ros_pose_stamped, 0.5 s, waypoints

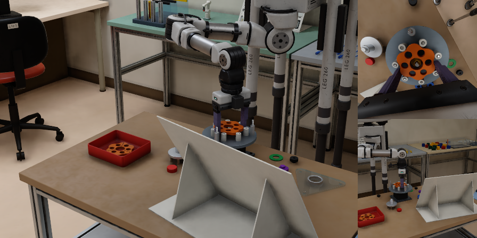R 657 46 893, 0 0 -100, -88 47 0, 84. Base. Camera 2000 778 1591, -75 -52 -40, -56 83 -1
pose: {position: {x: 0.6573, y: 0.0458, z: 0.8930}, orientation: {x: -0.515, y: 0.857, z: 0.001, w: 0.001}}
gripper: {position: 0.0843}
base: {forward: 0.0000, left: 0.0000, turn_left: 0.000}

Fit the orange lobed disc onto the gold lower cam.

pose: {position: {x: 0.6572, y: 0.0457, z: 0.8802}, orientation: {x: -0.516, y: 0.857, z: 0.000, w: 0.001}}
gripper: {position: 0.0743}
base: {forward: -0.0004, left: -0.0004, turn_left: 0.000}
